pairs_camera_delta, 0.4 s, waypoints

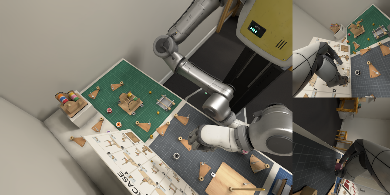R 412 218 673, 15 99 6, 99 -16 4, 9, tips 16 33 135, 16 69 136, 7 48 77, -11 44 68. L 182 164 548, -14 62 77, 93 34 -10, 24, tips 14 -23 134, 16 -79 135, 7 -47 80, -11 -44 72. Base. Camera 737, -4 -50 -87

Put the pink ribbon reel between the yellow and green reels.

R: position x=+0 y=-6 z=-12 grip=-9 thumb thumb_x=+0 thumb_y=+6 thumb_z=-1 index index_x=+0 index_y=-5 index_z=-1 middle middle_x=+0 middle_y=+0 middle_z=-2 ring ring_x=+0 ring_y=+1 ring_z=-2 | L: position x=+0 y=+0 z=+0 rotation rx=-0.1 ry=+0.0 rz=+0.0 thumb thumb_x=+0 thumb_y=+0 thumb_z=+0 index index_x=+0 index_y=+0 index_z=+0 middle middle_x=+0 middle_y=+0 middle_z=+0 ring ring_x=+0 ring_y=+0 ring_z=+0 | base forward=+0 left=+0 turn_left=+0.0
